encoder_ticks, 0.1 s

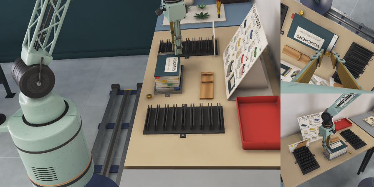R joints 51 29 112 0 39 -160, 459 -534 125, 0 0 -100, 94 33 0, 33. Torso joints 12. Camera -1107 -678 942, 81 19 -56, 13 -98 -13
2630,2384,3324,2046,2487,223,33,12

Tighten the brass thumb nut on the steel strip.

2630,2384,3324,2046,2487,229,0,12
